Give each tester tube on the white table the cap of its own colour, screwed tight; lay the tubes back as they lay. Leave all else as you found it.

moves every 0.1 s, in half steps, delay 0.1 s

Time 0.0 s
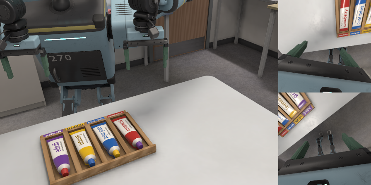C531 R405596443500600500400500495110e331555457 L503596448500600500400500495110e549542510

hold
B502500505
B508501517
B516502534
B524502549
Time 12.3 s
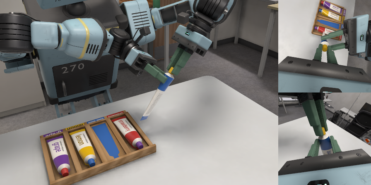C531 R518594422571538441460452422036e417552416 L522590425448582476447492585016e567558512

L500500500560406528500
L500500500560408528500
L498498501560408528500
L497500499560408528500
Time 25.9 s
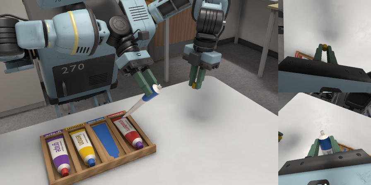C531 R507598410546569445444475421036e411553412 L544615442488599496564505424016e562544519

R462524469528522514500 L512598509506506481500
R460524470530522513500 L506580506502504489500
R458526472530522513500 L503560501
R457530475530522513500 L500538500
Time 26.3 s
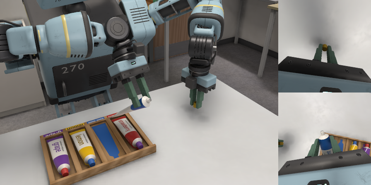C531 R498604404531584455432486428036e407556409 L546634443500600500561500421016e563548513

R458534477530522513500 L500522500
R456536477530524513500 L500508500
R457538479528524514500
R457542481528522514500
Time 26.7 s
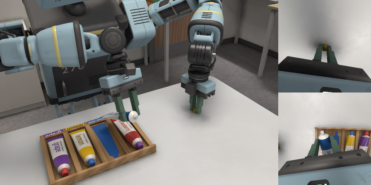C531 R489611399516594471422494438036e404561406 L546638443499600500561500421016e563550511

R455544482530522513500
R456546484529522511500 L500500500
R457548485529522511500
R467554490522518509500
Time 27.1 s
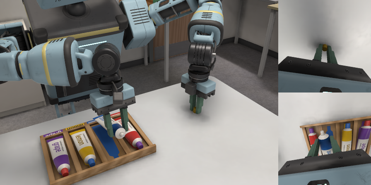C531 R480621395505599490413499451036e401568403 L546638443499600500561500421016e563550511

R478558493515512507500
R490548497
R496530499
hold
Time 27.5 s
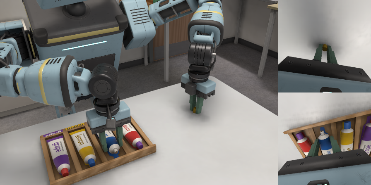C531 R476632393500600499410500457036e399575401 L546638443499600500561500421016e563550511

R501504502503500501516
hold
hold
hold
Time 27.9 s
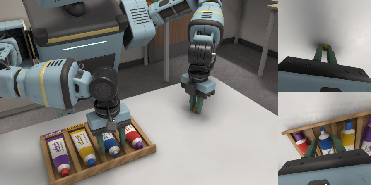C531 R476633394500600500410500457052e399576401 L546638443499600500561500421016e563550511

hold
hold
L500502500
L500504500
hold
hold
L500500500
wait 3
R500482500 L500500500500500500514
R495464498
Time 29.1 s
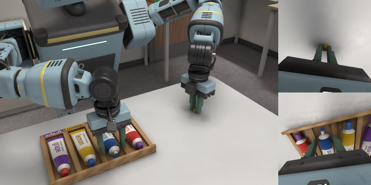C531 R476633394500600500410500457052e400576401 L546638443499600500561500421016e563550511

R480452490
R459454480 L500498500
R438470469 L500484500
R429492466 L497466499
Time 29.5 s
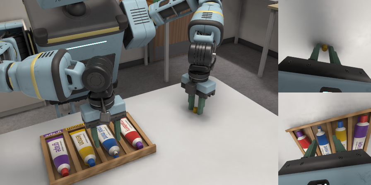C531 R471624392500600500410500457052e395572401 L546638443499600500561500421030e563550511

R444504473 L494440496497504503500
R468510486 L491420493493510509500
R487510494 L487412486488516515500
R495506498 L483416481485522518500
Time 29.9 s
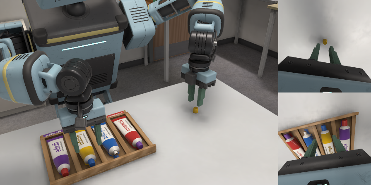C531 R460624386500600500410500457052e384573399 L545627442497600497559500419030e563547515

L480418479483524519500
L478416480481522519500
L478416480482522521500
L481422481484522520500
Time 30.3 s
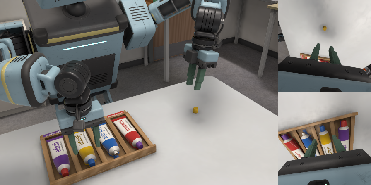C531 R459625386500600500410500457052e384573399 L541609438482597487545496411030e564546521

L487452488489514512500
hold
hold
hold
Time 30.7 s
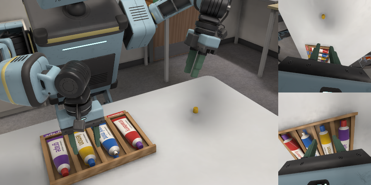C531 R459625386500600500410500457052e384573399 L538598435471594482536493407030e564546522

hold
hold
R500518500 L491466493493510509500
R500536500499500498494 L482430485485520518500e502506495
R500542500 L480414479482524521500e501504491
